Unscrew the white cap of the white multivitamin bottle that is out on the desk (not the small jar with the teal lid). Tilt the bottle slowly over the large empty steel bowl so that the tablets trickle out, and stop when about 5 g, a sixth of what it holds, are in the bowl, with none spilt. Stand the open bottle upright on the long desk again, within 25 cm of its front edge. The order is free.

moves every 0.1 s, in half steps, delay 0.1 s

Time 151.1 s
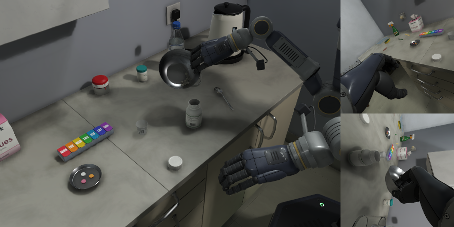C540 R519640473448573545425486435000t516541624i521556626m505552624r487550622l473555609e617645437 L535645363465593513593533514065t515493625i521414626m503413626r488413622l472411609e643646348

R528492490513492503500t497519492i500485494r501495498
R525492490510492504500
R518494492509494502500
R512496495504496501500
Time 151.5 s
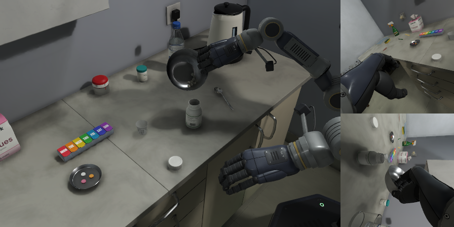C540 R524638471444568548429492430000t516540624i522555626m505551624r487550622l473555609e628646445 L535645363465593513593533514065t515493625i521414626m503413626r488413622l472411609e643646348

Ri498487494
hold
hold
hold
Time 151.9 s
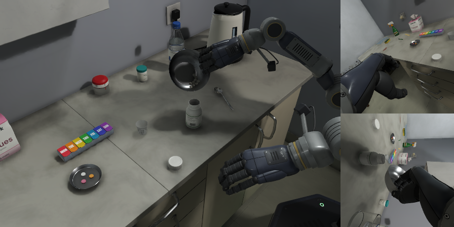C540 R525638471443567548430492429000t516540625i522554625m505551624r487550622l473555609e630646448 L535645363465593513593533514065t515493625i521414626m503413626r488413622l472411609e643646348

hold
R503498503
hold
hold
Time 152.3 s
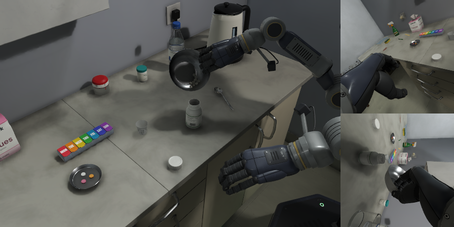C540 R525638471443567548430492429000t516540625i522554625m505551624r487550622l473555609e630646447 L535645363465593513593533514065t515493625i521414626m503413626r488413622l472411609e643646348

hold
R501498496502500501500
R500498494503502503500
R497498492506502502500
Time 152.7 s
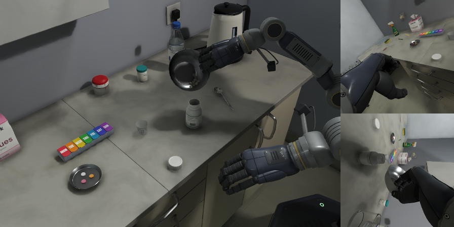C540 R525638471443566549430493429000t516540625i522554625m505551624r487550622l473555609e630646448 L535645363465593513593533514065t515493625i521414626m503413626r488413622l472411609e643646348

R494498489507502504500
R493500486509502502500
R492500485510502504500
R490500481512502505500
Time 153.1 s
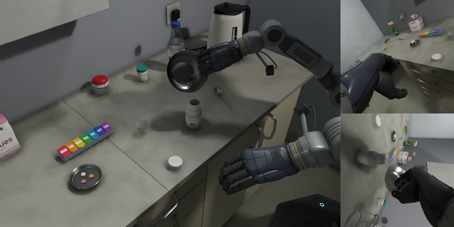C540 R523638469443563554429496430000t516539625i522554625m505551624r487550622l473555609e632646450 L535645363465593513593533514065t515493625i521414626m503413626r488413622l472411609e643646348

R490500481512504505500r501494497l501498499
R490500484510504504500
R492500485510502504500
R495500485510502504500l499500500
